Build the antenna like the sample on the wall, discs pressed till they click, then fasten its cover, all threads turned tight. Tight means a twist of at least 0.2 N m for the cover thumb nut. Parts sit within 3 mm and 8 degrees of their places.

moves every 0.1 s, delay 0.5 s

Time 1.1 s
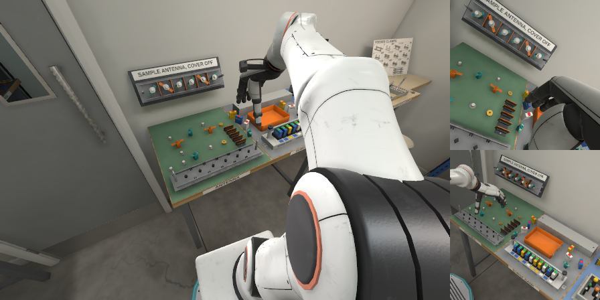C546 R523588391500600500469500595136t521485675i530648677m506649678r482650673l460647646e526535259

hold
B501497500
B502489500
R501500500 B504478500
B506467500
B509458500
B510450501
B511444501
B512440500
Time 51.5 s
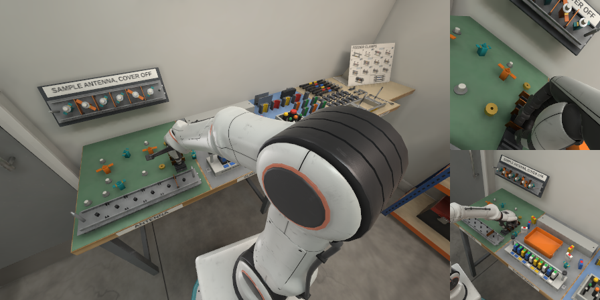C546 R446646379496600507454492588001t521556677i534578679m509578678r486557594l470555585e524534276

R501488500m500496498r500500496l501501496
R501484500r500500496l501501496
R500486499r500501496
R500492499r500501496l500501497
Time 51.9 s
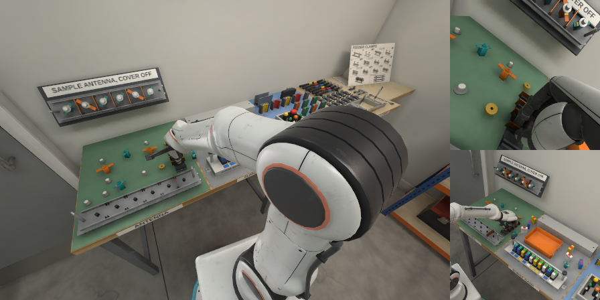C546 R446646379496600507454492588000t521557677i534577678m509577678r486557592l470556583e524534276

hold
R501499500r500501496l500501497
hold
R501497499r499501497l500501497
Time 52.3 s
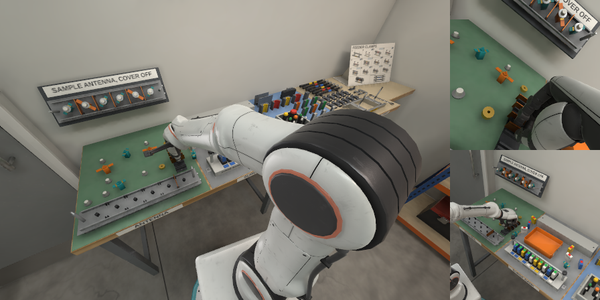C546 R446641379496600508454492588000t521557676i534576678m509577677r486557586l470557577e525534273

R501489498500499501500
R500482496500496501500r499502499
R499483493500491500500
R499489489499487500500
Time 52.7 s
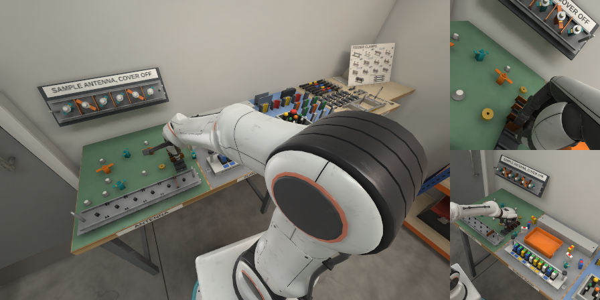C546 R446640379496600507454492588000t521557676i534576678m509577677r486558581l469558574e525534273

R499492487499485501500
R498492487499485501500
R498495487499484501500
R497498486498483501500
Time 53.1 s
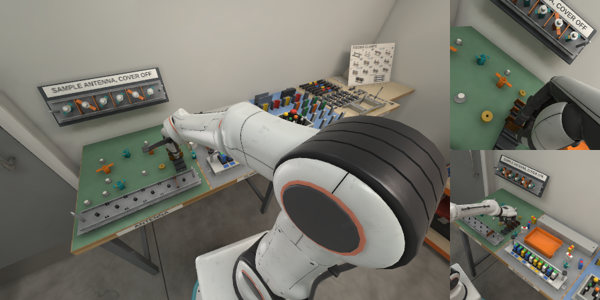C546 R445635377495600507448491585000t521557676i534576678m509577677r485560580l469559572e528534270

R497500485498482501500
R497500484498481501500
R496500480498478501500
R496500478498474502500
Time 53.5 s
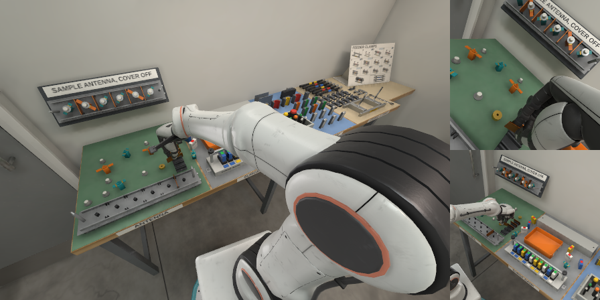C546 R444632371493600505430491571000t521557676i534576678m509577677r485560580l469559572e529534268

R495500476497470501500
R494500474497468501500
R493500472496467500500
R493500472496467500500
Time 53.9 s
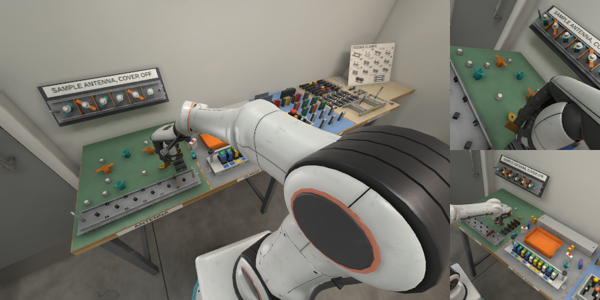C546 R442632364492600502412492547000t521557676i534576678m509577677r485560580l469559572e529534268

R494501473496468499500
R494502474496469499500
R496508481497477500500
R499514489497488500500
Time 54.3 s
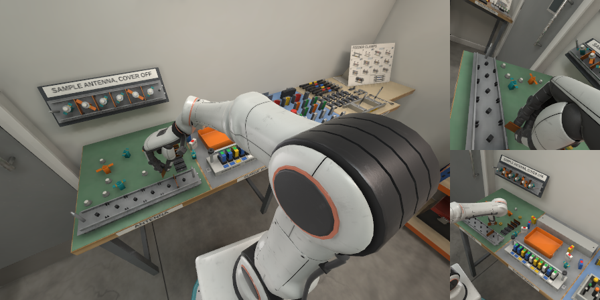C546 R439631352491600495400491501000t521557676i534576678m509577677r485560580l469559572e525534275

R501512495498495499500
hold
R501500499499500500500
hold
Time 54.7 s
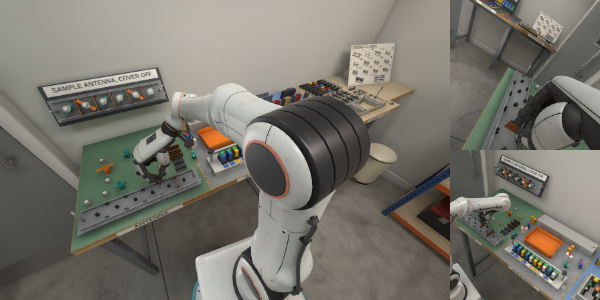C546 R436633341495599490409491460000t521557676i534576678m509577677r485560580l469559572e519535284

hold
hold
R501500501501501497500t502510497r500501499
R500501502501502495500
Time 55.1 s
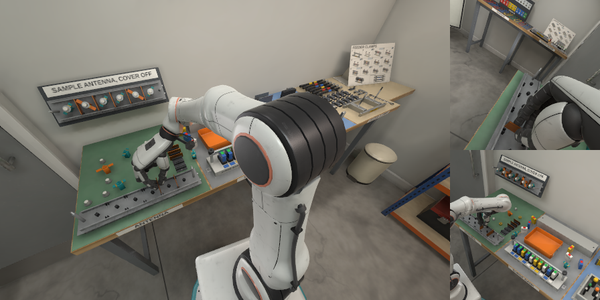C546 R436636340496599488411491456000t521557676i534576678m509577677r485560580l469559572e517536286

R500502501501502496500
R501503500
R501503499
R501503500
R500502501
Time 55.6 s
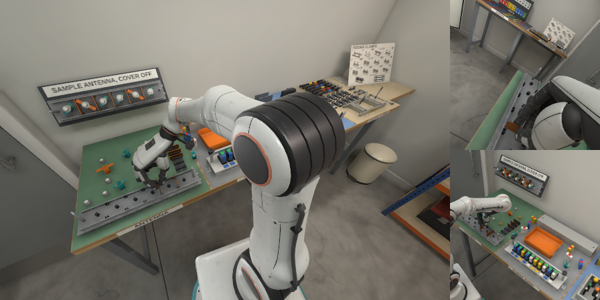C546 R436636340499599488410494457000t521557676i534576678m509577677r486560580l469559572e517536287

R500501502
R501501501502500501500
R502502499503500502500
R502503497504500502500
